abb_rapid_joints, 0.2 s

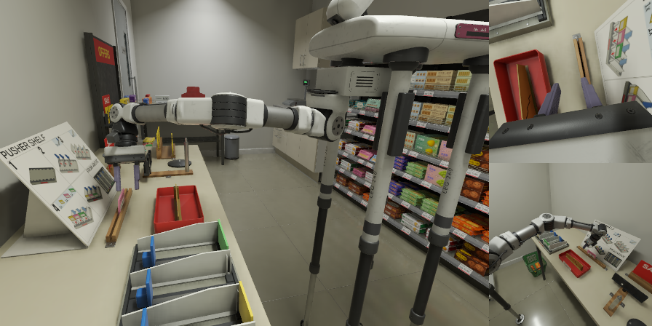R joints -27 99 101 67 -85 -101 47, 864 25 85, -5 42 -90, 100 9 -1, 40. Torso joints 664. Base. Camera 655 819 404, -17 -94 -30, -98 17 3
MoveAbsJ [-26.5,99.4,101.5,67.1,-85.4,-101.3,46.8], vmax, fine, tool0;
g_MoveTo 39.9;
Set_torso [664.0];
Set_base [0.0,0.0,0.0];

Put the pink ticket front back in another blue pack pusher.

MoveAbsJ [-18.1,97.4,101.9,54.9,-83.7,-101.1,50.6], vmax, fine, tool0;
Set_base [0.1,0.1,0.0];
